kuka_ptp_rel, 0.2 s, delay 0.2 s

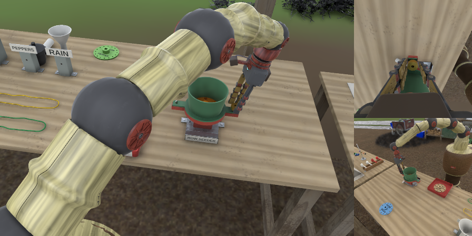R joints 38 58 14 45 10 70 48, 672 -438 117, 0 20 -98, -100 0 0, 36. Torso joints 287. Camera -123 -202 829, 71 -3 -71, 2 -100 5

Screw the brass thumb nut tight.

PTP_REL {A1 0.08, A2 0.25, A3 -0.16, A4 -0.32, A5 0.08, A6 0.33, A7 -0.20}
GRIP(26.0)
